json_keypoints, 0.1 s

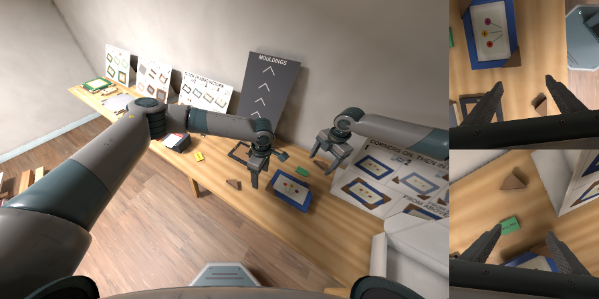R 572 -448 120, 1 -6 -100, -95 -32 1, 93. L 497 -158 125, -3 -15 -99, -83 56 -6, 88. Base. Head 0 48. Camera 135 -3 713, 67 0 -75, 0 -100 0
{"right": {"points": [571.3, -440.4, 239.6, 625.7, -429.9, 119.1, 518.5, -466.1, 120.7]}, "left": {"points": [501.1, -139.8, 243.1, 452.4, -127.5, 121.4, 542.0, -187.8, 127.6]}, "base": [0.0, 0.0, 0.000], "head": [0.001, 0.839]}

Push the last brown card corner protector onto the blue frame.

{"right": {"points": [624.3, -483.3, 228.3, 674.8, -459.1, 108.0, 574.5, -511.7, 108.6]}, "left": {"points": [512.2, -107.1, 252.7, 479.9, -69.0, 129.8, 531.9, -169.3, 137.1]}, "base": [0.0, 0.1, 0.000]}
